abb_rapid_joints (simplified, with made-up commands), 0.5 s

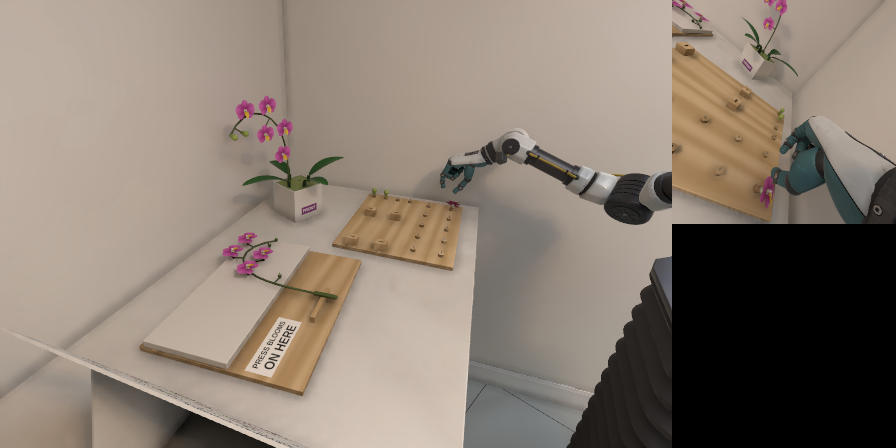R joints 28 42 84 46 -57 -9, 593 -496 894, 27 -1 -96, 96 5 27, 13, tips 15 27 124, 16 66 125, 6 44 74, -10 40 66, -21 39 60. Torso joints 306. Base. Camera 415 655 1333, 40 -79 -46, -89 -46 2
MoveAbsJ [27.9,42.3,83.7,46.3,-57.2,-8.7], v10, fine, tool0;
g_MoveTo 12.5;
Set_thumb [15.3,27.4,124.2];
Set_index [15.6,66.3,125.0];
Set_middle [6.1,43.6,74.4];
Set_ring [-9.7,40.0,66.0];
Set_little [-21.2,39.2,59.5];
Set_torso [305.5];
Set_base [0.0,0.0,0.0];

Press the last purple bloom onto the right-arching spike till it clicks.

MoveAbsJ [27.9,42.4,83.7,46.3,-57.1,-8.8], v80, fine, tool0;
Set_thumb [15.4,27.3,124.2];
Set_index [15.4,66.7,125.0];
Set_middle [5.7,43.6,74.2];
Set_ring [-9.8,40.0,66.0];
Set_little [-21.0,39.3,59.8];
Set_base [-11.1,-7.0,-2.0];
